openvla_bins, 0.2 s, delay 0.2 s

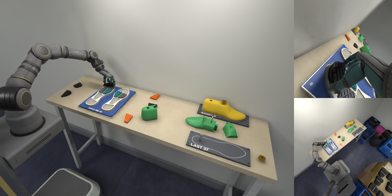R -261 -95 1211, -1 82 57, 91 25 -34, 45, tips 13 -1 105, 12 76 105, 6 37 55. Base. Camera 662, 1 -82 -57

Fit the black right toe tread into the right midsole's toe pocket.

128 131 129 127 128 127 97 128 129 128 129 126 129 128 128 128 128 128 128
